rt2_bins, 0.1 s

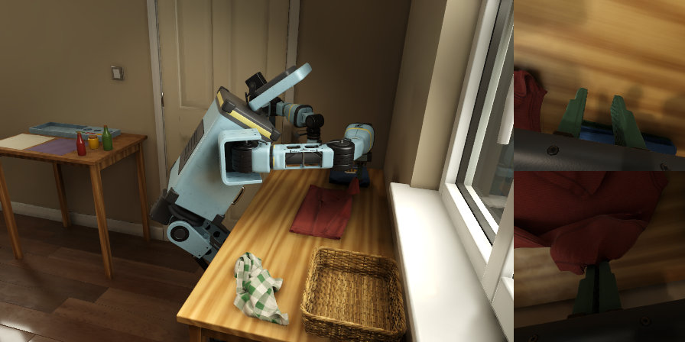R 604 -70 899, 5 -3 -100, 39 92 -1, 3. L 474 225 870, 0 0 -100, 41 91 0, 30. Base. Camera -90 -1488 1508, 15 92 -37, 99 -15 3

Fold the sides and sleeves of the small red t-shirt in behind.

0 123 129 129 128 125 128 255 128 128 128 128 128 128 186 128 128 128
